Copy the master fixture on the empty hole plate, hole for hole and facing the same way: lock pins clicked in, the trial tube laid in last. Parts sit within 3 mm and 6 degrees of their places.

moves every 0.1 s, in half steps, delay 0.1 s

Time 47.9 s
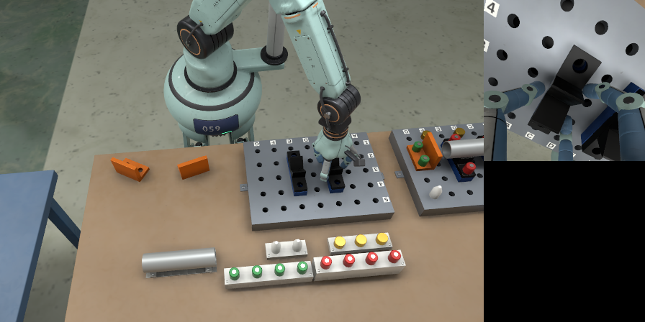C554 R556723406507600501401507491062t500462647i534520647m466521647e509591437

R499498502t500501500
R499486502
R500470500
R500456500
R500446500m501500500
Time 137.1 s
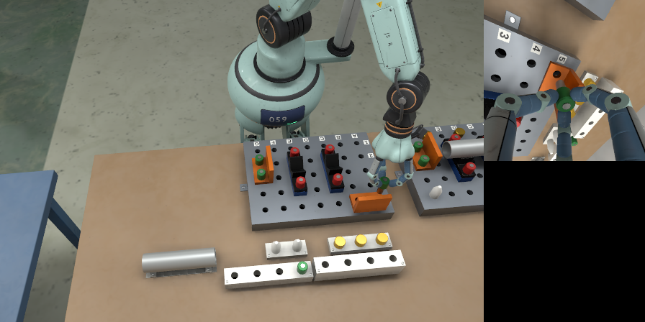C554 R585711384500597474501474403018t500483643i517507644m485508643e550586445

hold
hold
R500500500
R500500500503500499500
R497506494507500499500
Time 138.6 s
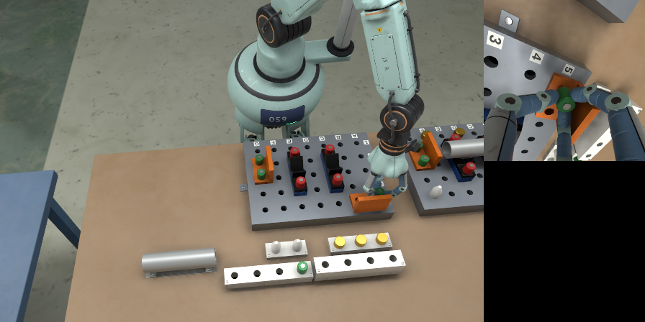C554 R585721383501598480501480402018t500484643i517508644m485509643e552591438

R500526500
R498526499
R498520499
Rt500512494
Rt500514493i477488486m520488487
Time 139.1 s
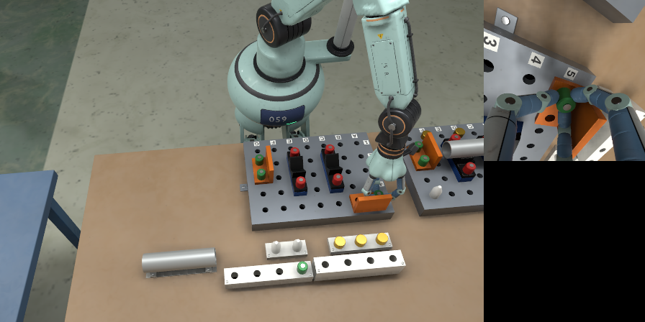C554 R584724384501598480501480402018t500484643i517508643m485509643e553592437

hold
hold
R498504499
R498498499
R498498499
R500498500
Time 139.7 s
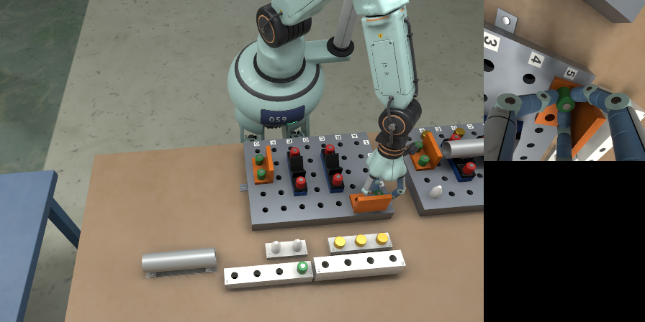C554 R585724384501598481501481402019t500483643i517507644m485508643e553592437

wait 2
Rt500508496i487494494m511494494
R499498502t500501500i499500500m501500500
Rt500498500i502501500m498501500
R499500502t500497500i502501500m497501500
R499500502
R500500504
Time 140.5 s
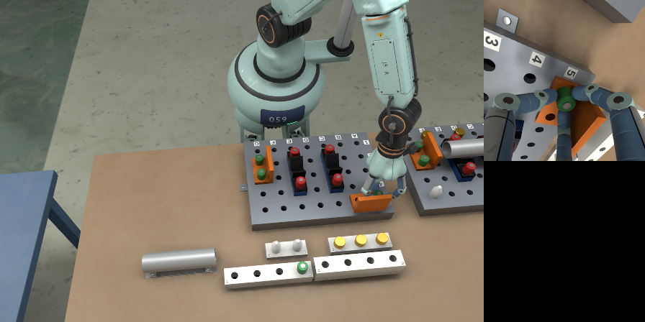C554 R584724384501598480501480402025t500480644i520509645m482509643e553592437

Rt500499500i500500499
R501498503i500500499
R500478504
R498454503
R492430498503504495500t500498501i501501501m499501501
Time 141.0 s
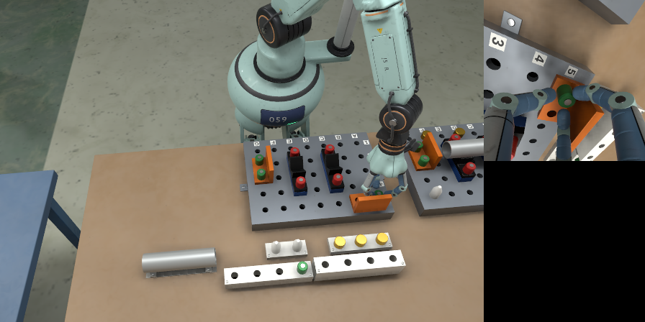C554 R584718385501598480501480402026t500479644i520509644m482509644e551589441

R485414489506510490500t500496502i502503502m497503502
R469410473509512489500t500495502i503504502m496503502
R454416460509512489500t500495502m496503502
R438434447509512489500i502502501m497502501
R427456438509512489500
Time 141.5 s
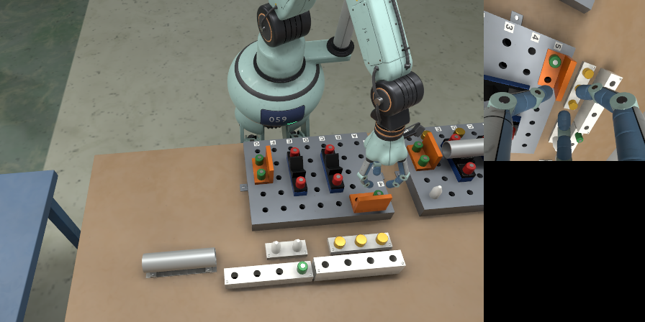C554 R575696376510599487489488401037t500473646i523513646m477513646e540582448

R420476430509514489500
R417492428509514489500
R417506428509512489500i501501500
R417518428509512489500
R417530431509512489500
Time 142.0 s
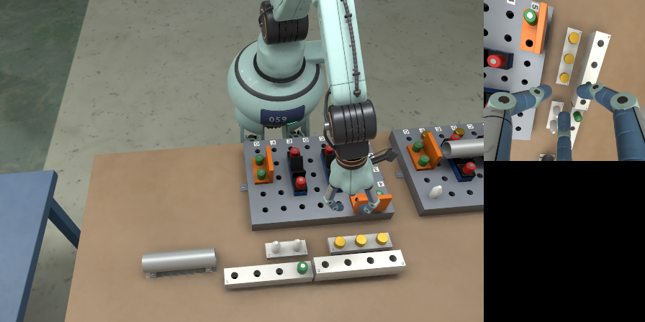C554 R553694357520598494477499403039t500473647i524514646m476513646e532589435

R422540435509512489500
R427550438510514490500
R432560441509514491500
R440574448509512491500
R452582459509512489500
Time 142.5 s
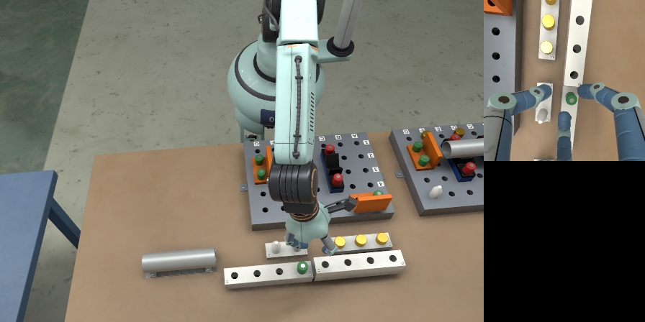C554 R534709340530595501466512407039t500473647i524514646m476513646e521608415

R470578476507510492500
R485568489505506496500
R497554496
R500542500
R500524500
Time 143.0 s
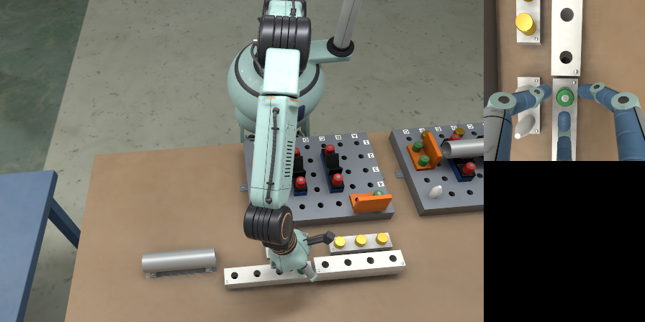C554 R531726336534594504462518409039t500473647i524514646m476513646e518621407

hold
Rm499501501
Rm498502501
Rt500505500i495497500m503499501
R503502499498500499500i490495500m508496501
R505502498t500505500i491495500
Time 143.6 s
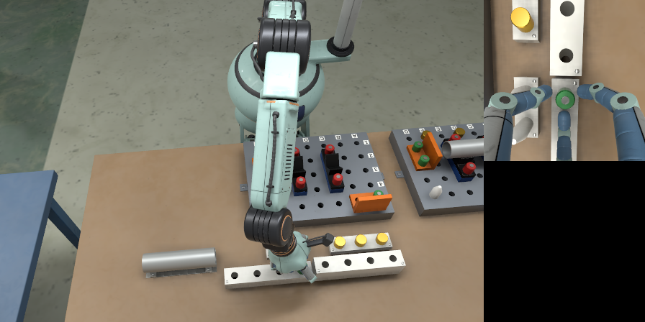C554 R531728336534594503462517409031t500476647i521512647m480511646e518622407

Rt500505500i496498500m504498500
Rt500505500i501500500m502499500
Rt500504498i495497497m506497497
Rt500508495i487492493m513492493
Rt500509495i485491492m515491492
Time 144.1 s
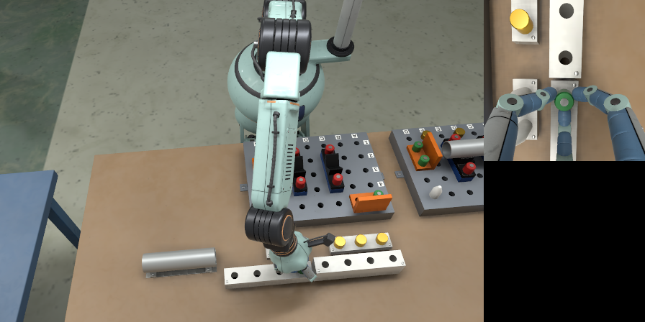C554 R531728336534594503462517409022t500480646i516509646m484509646e518622407

Rt500510496i485492493
Rt500513494i483491491m518490490
Ri483490490m519490489
R500498500i483490490
R500492500t500513494
